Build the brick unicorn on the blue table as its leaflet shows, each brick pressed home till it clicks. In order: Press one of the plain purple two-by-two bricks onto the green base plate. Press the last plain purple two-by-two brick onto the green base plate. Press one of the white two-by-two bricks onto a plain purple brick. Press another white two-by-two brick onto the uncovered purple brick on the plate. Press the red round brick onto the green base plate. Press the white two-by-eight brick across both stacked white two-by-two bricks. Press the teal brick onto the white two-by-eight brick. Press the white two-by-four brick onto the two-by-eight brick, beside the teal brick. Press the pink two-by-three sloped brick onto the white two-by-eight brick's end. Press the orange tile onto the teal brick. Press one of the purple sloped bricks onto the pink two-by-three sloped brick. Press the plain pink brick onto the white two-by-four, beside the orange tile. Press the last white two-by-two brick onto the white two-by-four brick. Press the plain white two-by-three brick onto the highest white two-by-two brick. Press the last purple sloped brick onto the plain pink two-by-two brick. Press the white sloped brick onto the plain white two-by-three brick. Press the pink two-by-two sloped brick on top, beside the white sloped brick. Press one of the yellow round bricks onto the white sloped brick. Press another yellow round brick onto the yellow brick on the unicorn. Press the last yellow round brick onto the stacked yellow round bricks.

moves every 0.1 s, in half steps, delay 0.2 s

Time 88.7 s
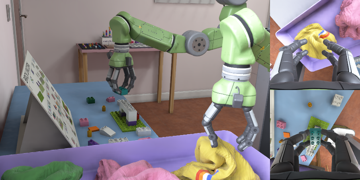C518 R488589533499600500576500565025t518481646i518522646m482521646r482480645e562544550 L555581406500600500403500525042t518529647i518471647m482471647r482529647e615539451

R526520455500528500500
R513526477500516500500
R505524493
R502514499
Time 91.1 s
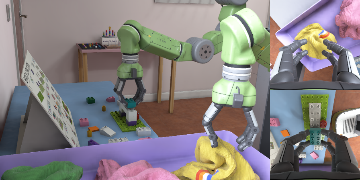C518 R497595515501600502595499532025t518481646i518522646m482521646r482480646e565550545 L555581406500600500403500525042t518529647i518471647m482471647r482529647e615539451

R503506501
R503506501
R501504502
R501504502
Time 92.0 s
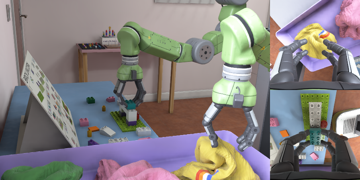C518 R497597515501600501595499532025t518481646i518522646m482521646r482480645e565551545 L555581406500600500403500525042t518529647i518471647m482471647r482529647e615539451

R506526503501500497500t500529485i500460478r500539478
R506528503
hold
hold
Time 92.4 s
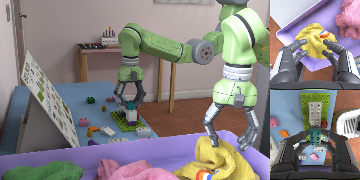C518 R497598515500600501595500532025t518481646i518522646m482521645r482480645e566552546 L555581406500600500403500525042t518529647i518471647m482471647r482529647e615539451

R506520503t500515494i500478492m500478492r500521492
R504514503501500497500t500499500i500499500m500499500r500500501
R504510503i500501500m500501500r500499500
R504504503500500500500t500499500r500499500
R503496501t500499500i500501500m500501500r500499500
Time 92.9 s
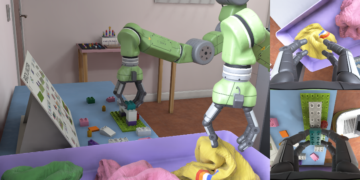C518 R497598515500600502595499532028t518480646i518523646m482523646r482479646e565552545 L555581406500600500403500525042t518529647i518471647m482471647r482529647e615539450

R503488501t500498500i500502500m500502500r500498500
R503478501t500490500i500508500m500508500r500491500
R502470499t500485500i500514500m500514500r500486500
R500466491500510500500t500482500i500517500m500517500r500482500
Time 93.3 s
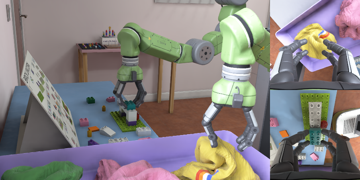C518 R497597515500600502595499532031t518478646i518525646m482524646r482477646e566551546 L555581406500600500403500525042t518529647i518471647m482471647r482529647e615539451

R496466480500522500500i500512500
R492476459500542500500i500506500m500507500r500493500
R490486442500558500500
R489494433498566501500
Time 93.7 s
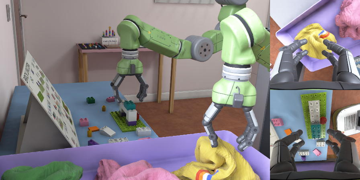C518 R496590512500600501598499521068t518458646i518542646m482541646r482459646e564548544 L555581406500600500403500525042t518529647i518471647m482471647r482529647e615539451

R488498430498570501500
R489504429498572501500
R489508431498572501500
R489512431499570503500
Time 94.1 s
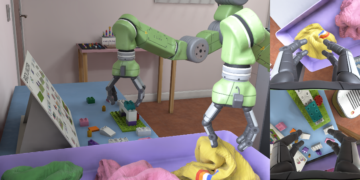C518 R493589497501600501596499472070t518457646i518543646m482543646r482458646e557548536 L555581406500600500403500525042t518529647i518471647m482471647r482529647e615539451

R489516431498572501500
R489522431498572501500
R489526433499570503500
R490534439499562503500
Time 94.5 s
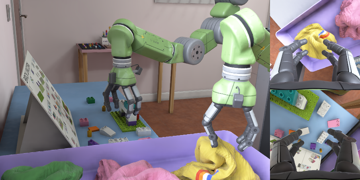C518 R490593482501600501568500427070t518457646i518543646m482543646r482458646e551548527 L555581406500600500403500525042t518529647i518471647m482471647r482529647e615539451

R492542447496554502500
R496542466496536502500
R499538485498518501500
R501528497
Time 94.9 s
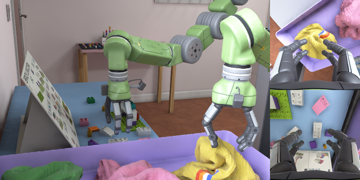C518 R488601469501600501531500405070t518457646i518543646m482543646r482458646e547545519 L555581406500600500403500525042t518529647i518471647m482471647r482529647e615539451

R501516502
hold
hold
hold
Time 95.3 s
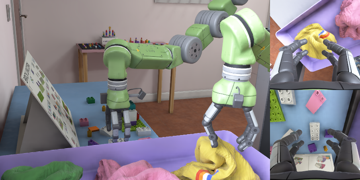C518 R488606468501600500527500404070t518457646i518543646m482543646r482458646e547545518 L555581406500600500403500525042t518529647i518471647m482471647r482529647e615539451

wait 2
R501500502t500506500i500494500m500494500r500506500
R501504502t500512500i500489500m500488500r500512500
R501506502t500512500i500488500m500488500r500512500
R501508502t500502500i500496500m500496500r500504500
R501510502t500512497i500482496m500482496r500518496
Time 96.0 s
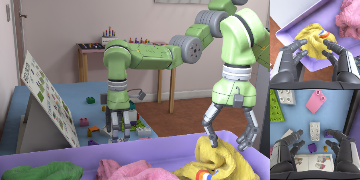C518 R488607468501600500527500404059t518463646i518538646m482538646r482463646e547545518 L555581406500600500403500525042t518529647i518471647m482471647r482529647e615539451

R501512502499502503500t500504500i500496500m500496500r500504500
R501514502t500508499i500488498m500489498r500511498
R503516501500500500500t500498502i500504502m500504502r500495502
R501514502
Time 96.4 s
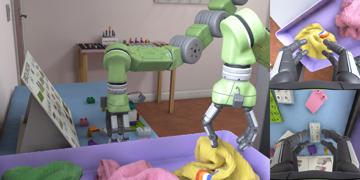C518 R487609468500600500527500404033t518474645i518524645m482523645r482477645e547545518 L555581406500600500403500525042t518529647i518471647m482471647r482529647e615539451

R501510502
hold
hold
Rm500501500
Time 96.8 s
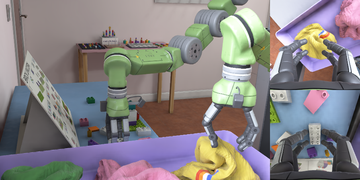C518 R487613468500600500527500404038t518473647i518527647m482526646r482473646e547545518 L555581406500600500403500525042t518529647i518471647m482471647r482529647e615539451

hold
Rt500504500i500497500m500497500r500503500
R502500504t500509500i500491500m500491500r500508500
Rt500513500i500488500m500488500r500512500
Rt500508500i500488500m500488500r500512500
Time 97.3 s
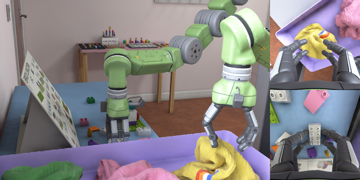C518 R487613468500600500527500404035t518475647i518526647m482526647r482474647e547545518 L555581406500600500403500525042t518529647i518471647m482471647r482529647e615539451

Rt500507497i500490496m500492497r500507497
Rt500518491i500474487m500475488r500523489
R503500501t500529484i500460476m500462477r500537478
R503484501t500531483i500458475m500460476r500540476
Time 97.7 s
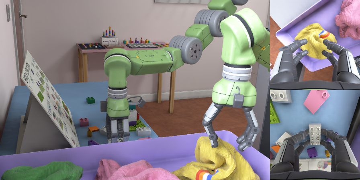C518 R488613468500600500527500404027t518479648i518522648m482521647r482478647e547546518 L555581406500600500403500525042t518529647i518471647m482471647r482529647e615539451

R502464504t500530484i500459476m500461477r500539477
R501440515500508500500r500539478
R503422530500520500500
R506422554500536500500
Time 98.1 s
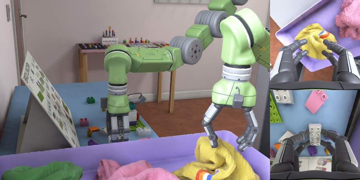C518 R488608468500600500526500403025t518480646i518521646m482520646r482480646e547546518 L555581406500600500403500525042t518529647i518471647m482471647r482529647e615539451

R508432575500552500500
R507446589502560499500
R506456592501564497500
R507466594501566497500
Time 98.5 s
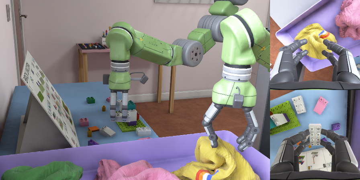C518 R489593481499600499497499400025t518480646i518521646m482520646r482480646e550549524 L555581406500600500403500525042t518529647i518471647m482471647r482529647e615539451

R507472594502566499500
R508478596502566499500
R508480596502568499500
R509486597502568499500
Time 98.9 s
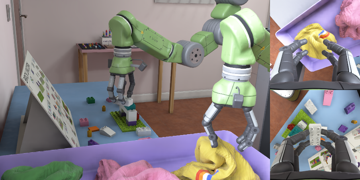C518 R490586500499600499451499413025t518480646i518521646m482520646r482480646e553552534 L555581406500600500403500525042t518529647i518471647m482471647r482529647e615539451

R508492596501566497500
R508502591501562497500
R506512580502556499500
R505522556503538501500
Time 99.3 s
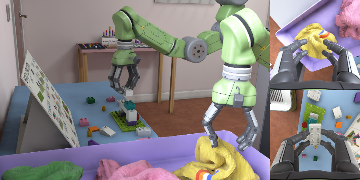C518 R492584521500600499415499447025t518480646i518521646m482520646r482480646e559550545 L555581406500600500403500525042t518529647i518471647m482471647r482529647e615539451

R504528529502522499500
R502524512
R502516504
hold
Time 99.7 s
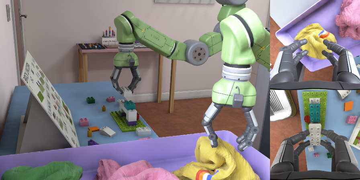C518 R493589531500600500405500470025t518480646i518521646m482520646r482480646e562553550 L555581406500600500403500525042t518529647i518471647m482471647r482529647e615539451

hold
hold
hold
hold
hold
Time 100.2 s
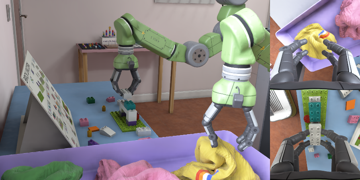C518 R493590531500600500405500469025t518480646i518521646m482520646r482480646e562555550 L555581406500600500403500525042t518529647i518471647m482471647r482529647e615539451

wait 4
R502506499
R502512499500498500500
R502514499
R502514499501498502500e503506501
R502512499e503502501
R504510498e501502502
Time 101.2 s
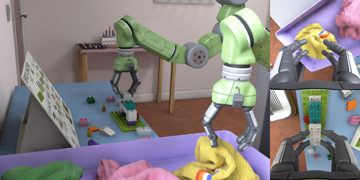C518 R493592531500600500405500469025t518480646i518521646m482520646r482480646e562556550 L555581406500600500403500525042t518529647i518471647m482471647r482529647e615539451

R504510498e501502502
R502508499e499500503
R501506502e498500501 L502498499
R501504502
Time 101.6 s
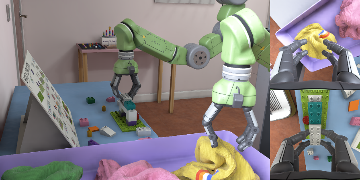C518 R493595530500600501405500468025t518480646i518521646m482520646r482480646e563557550 L555581406500600500403500525042t518529647i518471647m482471647r482529647e615539451

R503504501
R503506501
hold
hold
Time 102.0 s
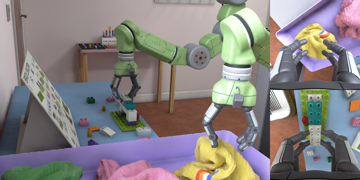C518 R493596530499600501405500468025t518480646i518521646m482520646r482480646e564557550 L555581406500600500403500525042t518529647i518471647m482471647r482529647e615538451

hold
R503500501
R503496501
R502494499500500500500
hold
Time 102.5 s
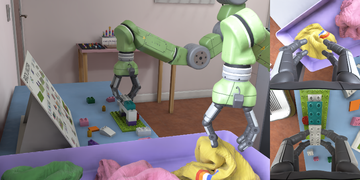C518 R493596530500600500405500468025t518480646i518521646m482520646r482480646e564557550 L555581406500600500403500525042t518529647i518471647m482471647r482529647e615538450

R504498500
R503504501
R503506501 L503500501
R501504502
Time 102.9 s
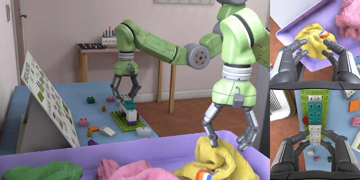C518 R493596530500600500405500468025t518480646i518521646m482520646r482480646e564557550 L555581406500600500403500525042t518529647i518471647m482471647r482529647e615538451

R501506502
hold
hold
R503500501
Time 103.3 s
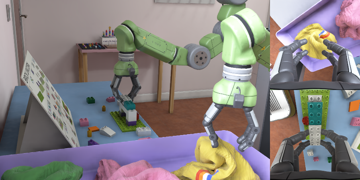C518 R493596530499600500405499468025t518480646i518521646m482520646r482480646e564557550 L555581406500600500403500525042t518529647i518471647m482471647r482529647e615538451

R503496501t501529485r500538479
R501494502
hold
R501498502
R501502502
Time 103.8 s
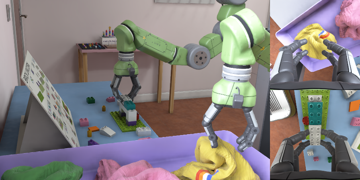C518 R493596530500600500405500468025t519480646i518521646m482520646r482479646e564557550 L555581406500600500403500525042t518529647i518471647m482471647r482529647e615538451

R500502500
R500500500
R500500500
R502500499
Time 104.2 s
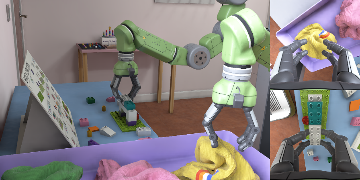C518 R493596530500600500405500468025t519480646i518521646m482520646r482479646e564557550 L555581406500600500403500525042t518529647i518471647m482471647r482529647e615538451

R504500500
hold
R504500503
hold
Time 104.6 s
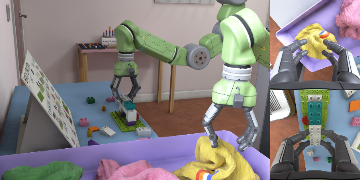C518 R493596530499600500405500468025t519480646i518521646m482520646r482479646e564557550 L555581406500600500403500525042t518529647i518471647m482471647r482529647e615538451

hold
hold
R500502500
R500504500
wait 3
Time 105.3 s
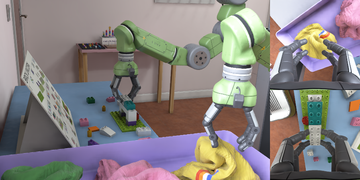C518 R493596530499600500405500468025t519480646i518521646m482520646r482479646e564557550 L555581406500600500403500525042t518529647i518471647m482471647r482529647e615538451

R504516503
R505526502
R508534502
R508536502
R508536502
